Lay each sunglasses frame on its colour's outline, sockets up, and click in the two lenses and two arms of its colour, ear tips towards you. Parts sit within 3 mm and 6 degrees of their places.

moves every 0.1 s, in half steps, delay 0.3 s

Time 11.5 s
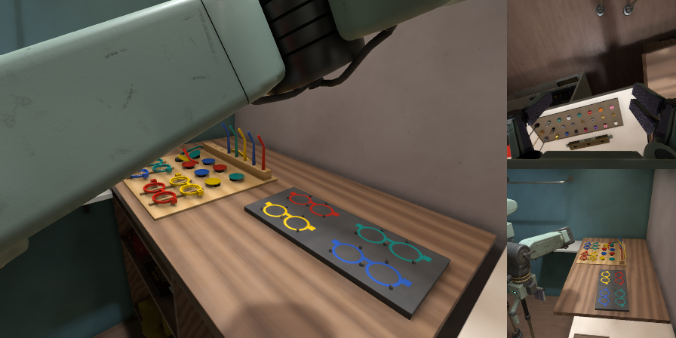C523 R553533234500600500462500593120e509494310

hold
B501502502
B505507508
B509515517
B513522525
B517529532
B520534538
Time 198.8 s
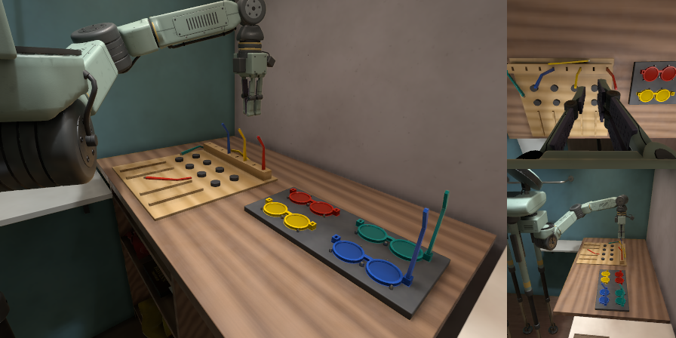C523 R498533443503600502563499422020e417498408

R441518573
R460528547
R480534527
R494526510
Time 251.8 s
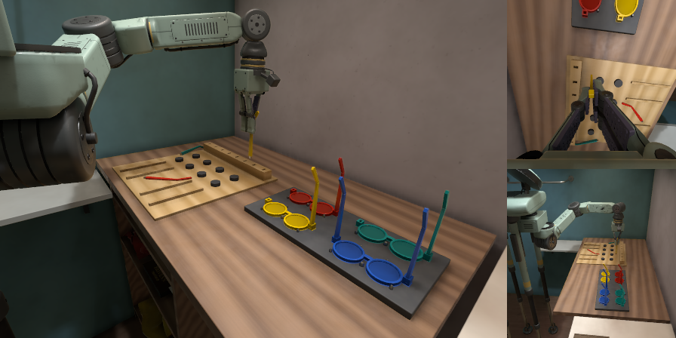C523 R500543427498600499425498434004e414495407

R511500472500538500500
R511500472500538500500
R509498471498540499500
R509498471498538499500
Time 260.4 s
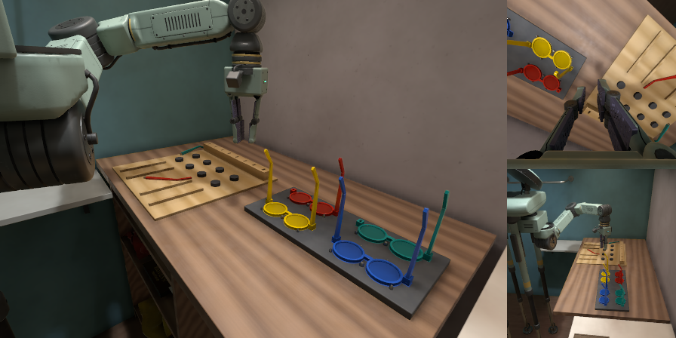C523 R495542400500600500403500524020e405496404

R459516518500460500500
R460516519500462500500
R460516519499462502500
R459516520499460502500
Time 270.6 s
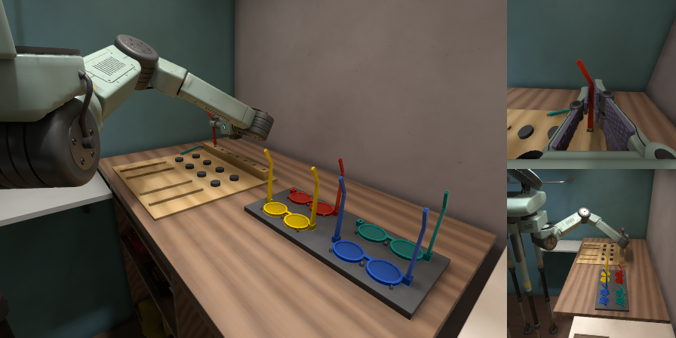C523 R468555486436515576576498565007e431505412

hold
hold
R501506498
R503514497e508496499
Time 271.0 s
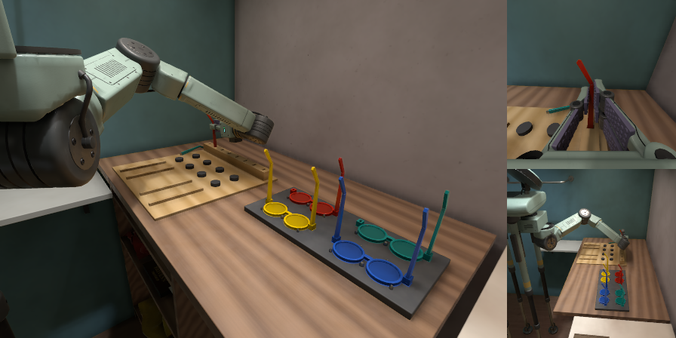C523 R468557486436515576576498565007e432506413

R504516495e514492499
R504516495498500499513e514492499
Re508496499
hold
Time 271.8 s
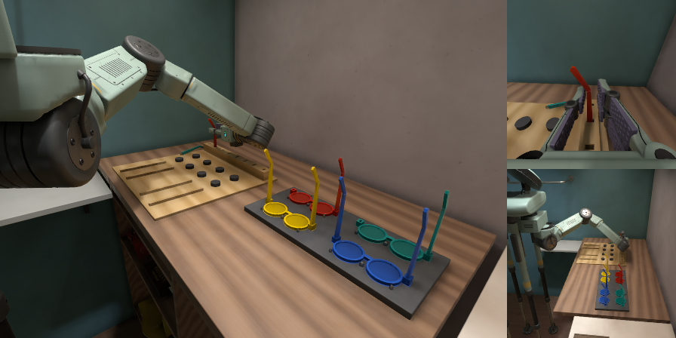C523 R469560485436515576576498565020e435505412

R508498491
R519494477
R531492466497500500500
R537488466485502503500
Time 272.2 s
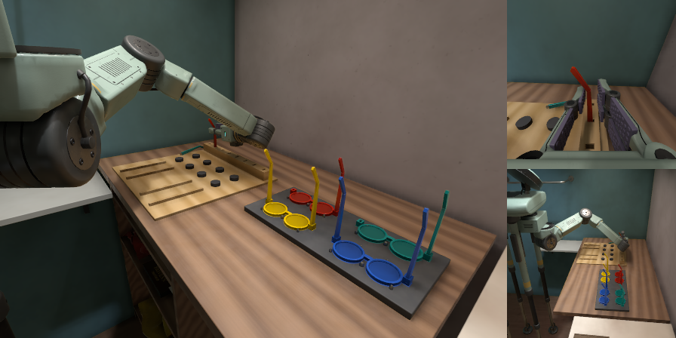C523 R469560484436515576576497565020e434505412

R535484472473504504500
R526482485468506504500
R518484497465508504500
R510486506465510504500
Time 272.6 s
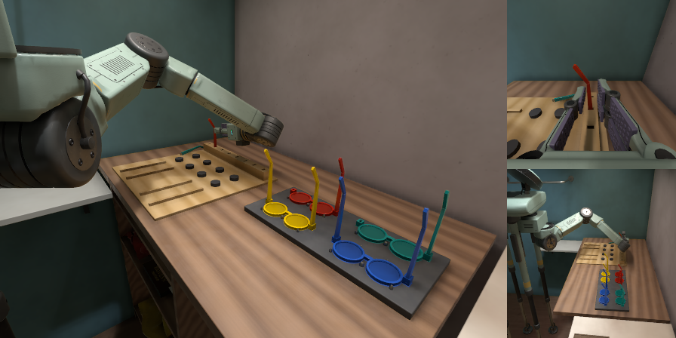C523 R476557477437522575577505563020e437502412

R508488509465510504500
R505488512465512504500
R504488514465512501500
R501488514466514503500
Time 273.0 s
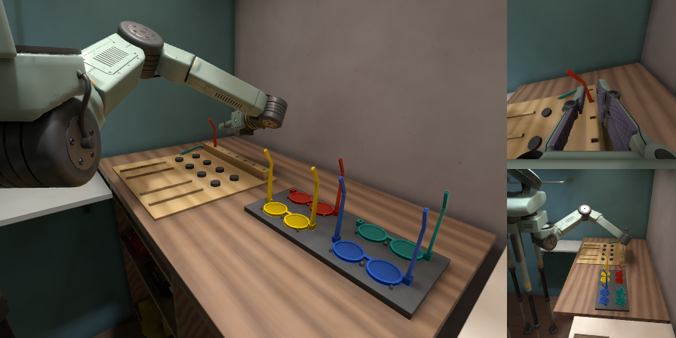C523 R479554478441538571581523554020e435497410

R501488514466516503500
R500488513467516501500
R495488512467516501500
R494488510469518500500
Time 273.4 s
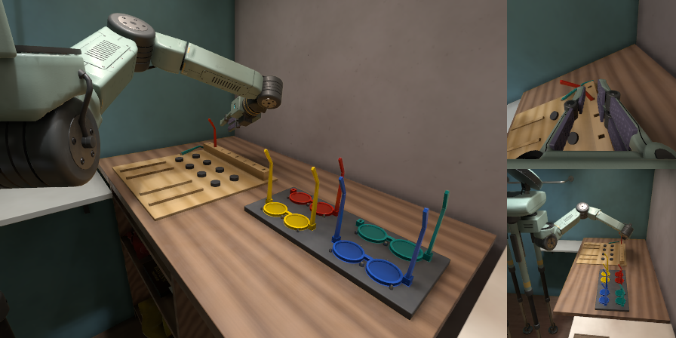C523 R480552480447555565585538538020e432493409

R495488509469520500500e474504499
R492488506469520500500e471518504
R490488505469522500500e472516502
R488488505470522498500
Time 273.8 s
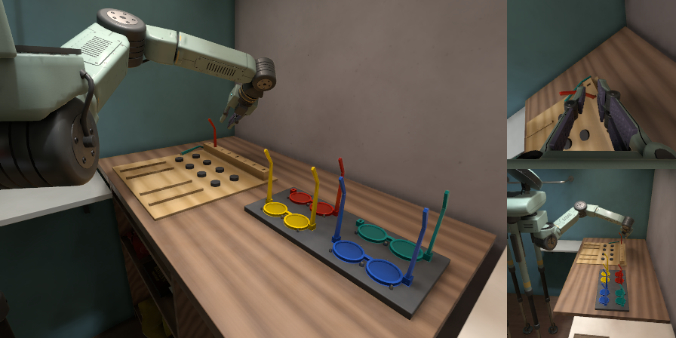C523 R479549483454569557588544517020e427492408

R489488504471522497500
R489488504471524497500
R489490504473524495500
R486488504473524495500
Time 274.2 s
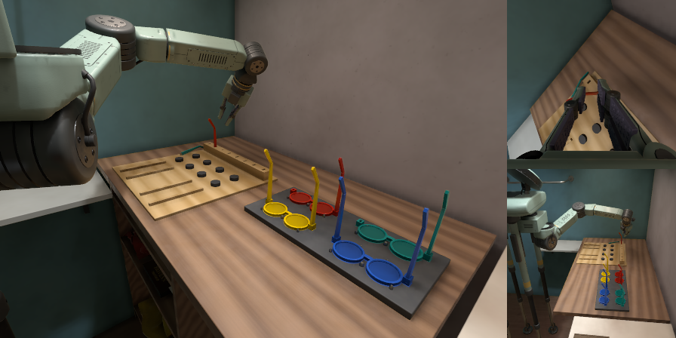C523 R477546484464581546589544492020e422494408

R486488501474526494500
R484486500474526494500
R484488500477526493500
R484488500478526492500
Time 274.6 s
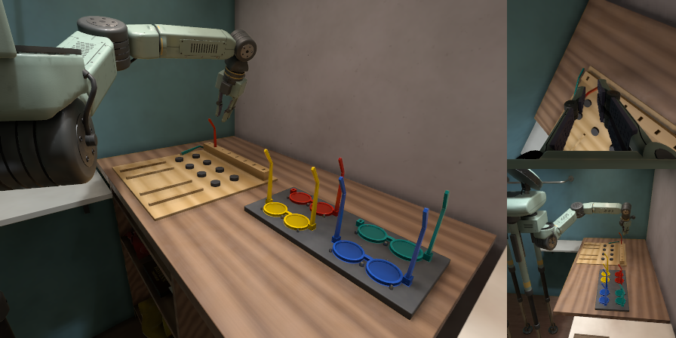C523 R474544484475590535587537467020e419495408

R484488500477528491500
R483488499477528491500
R483488499478528489500
R481486497479528488500e497502500
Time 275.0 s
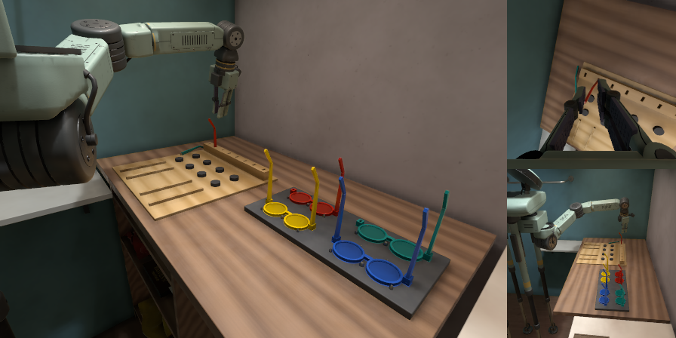C523 R471541484484596524581526448020e417496408

R483488499482528487500e498500499
R486496498485522490500
R490504499491516492500
R494510500495508496500
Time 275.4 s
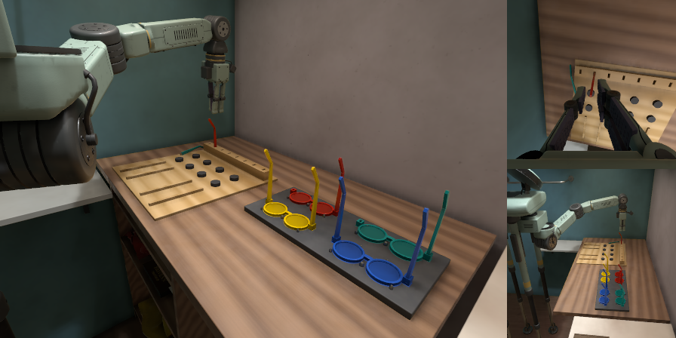C523 R467539484496599510570510429020e416497408

R497512500
hold
R502502501500500500500
hold
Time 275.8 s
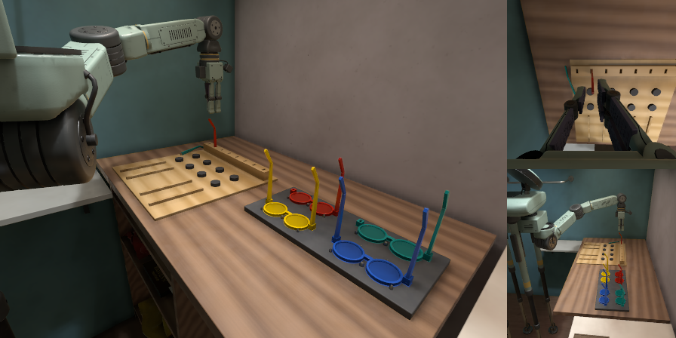C523 R466540484502600504563502422020e415499408

R500500500
hold
R501504498
R503508497502498501500
R503522497
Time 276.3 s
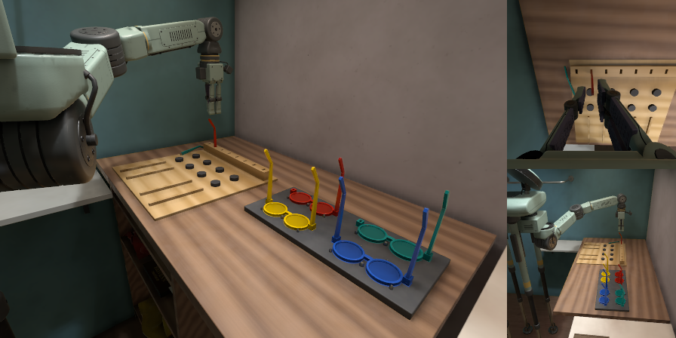C523 R466540484502600504562502422020e415499408

R501538498502498501500
R502558501
R502568504
R500562503
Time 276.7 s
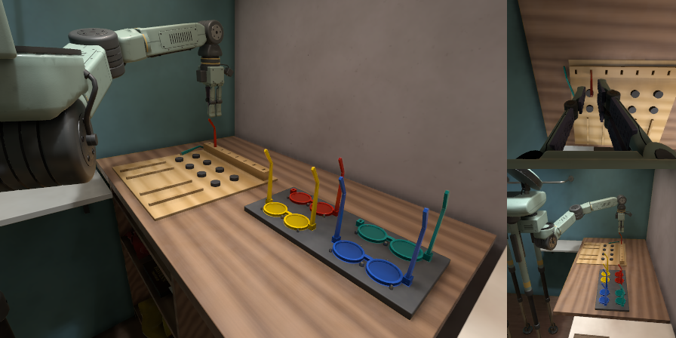C523 R466545483501600505563503423020e414501408

R499550502
R500532500
R502518501500500500480
hold
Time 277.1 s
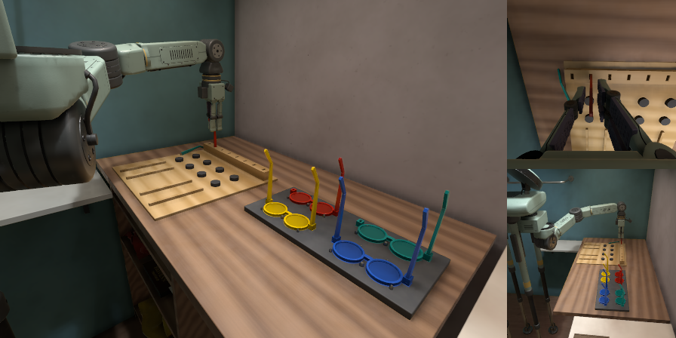C523 R466558484501600505564504423020e411507409

R499500502
hold
R499500502
hold
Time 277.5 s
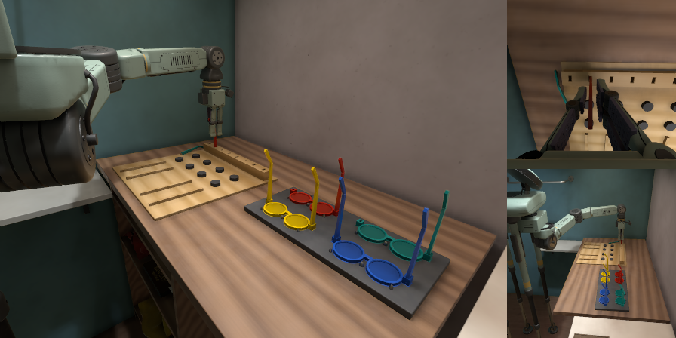C523 R466560484501600505563504423009e411508410

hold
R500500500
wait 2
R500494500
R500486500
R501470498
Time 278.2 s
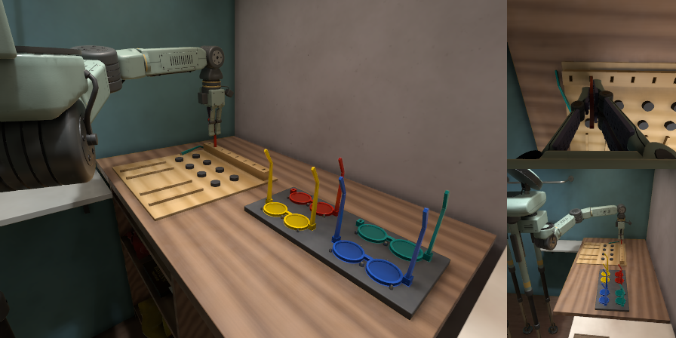C523 R466560484501600505564504423004e411508410

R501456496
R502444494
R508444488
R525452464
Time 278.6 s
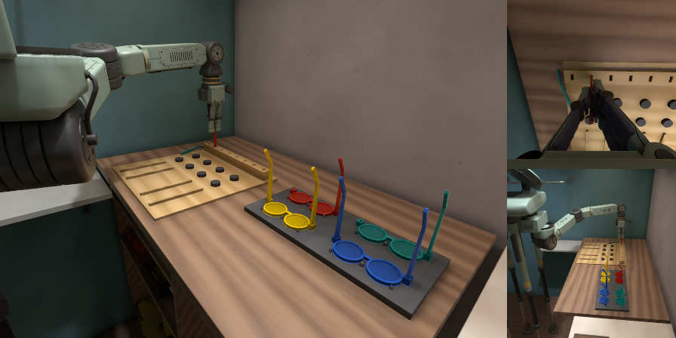C523 R466554484501600505564504423006e412505409

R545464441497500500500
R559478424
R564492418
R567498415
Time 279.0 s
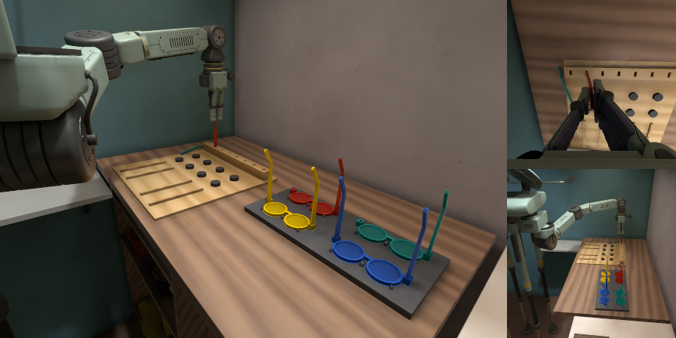C523 R471544477500600506564504423005e412499407

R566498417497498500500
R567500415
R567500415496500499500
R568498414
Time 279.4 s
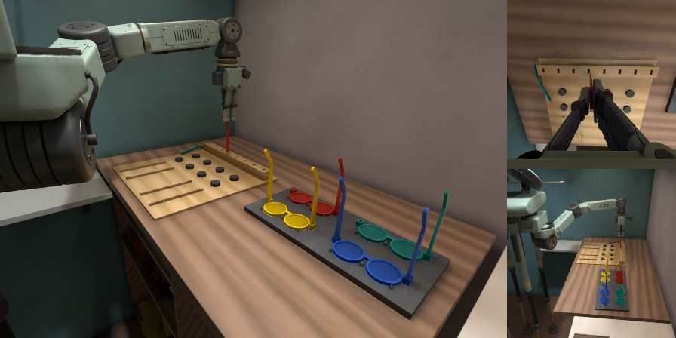C523 R485543459500600504564503423004e411497406

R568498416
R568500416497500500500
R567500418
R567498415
